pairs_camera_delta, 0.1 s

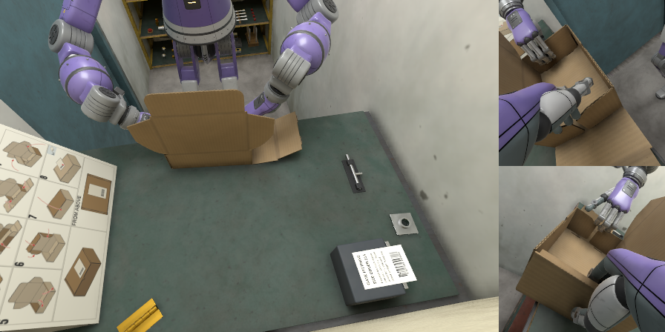R -238 -72 828, 14 52 84, 99 -7 -13, 7, tips 16 39 122, 20 60 124, 4 61 124, -12 63 121. L 42 -117 808, 24 51 82, 97 -20 -16, 0, tips 64 -96 80, 23 -80 105, 5 -85 111, -13 -78 106. Base. Camera 1557, -3 -53 -85

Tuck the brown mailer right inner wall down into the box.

R: position x=+0 y=+5 z=+5 rotation rx=+0.1 ry=-4.7 rz=+2.9 grip=-7 thumb thumb_x=+3 thumb_y=+28 thumb_z=-13 index index_x=+0 index_y=-16 index_z=-6 middle middle_x=+0 middle_y=-10 middle_z=-3 ring ring_x=+0 ring_y=-2 ring_z=+0 | L: position x=+3 y=+5 z=+8 rotation rx=+1.2 ry=+0.9 rz=-1.0 thumb thumb_x=+0 thumb_y=-1 thumb_z=-1 index index_x=+2 index_y=-2 index_z=+1 middle middle_x=-1 middle_y=-1 middle_z=+1 ring ring_x=-2 ring_y=-4 ring_z=+2 | base forward=+0 left=+0 turn_left=+0.0
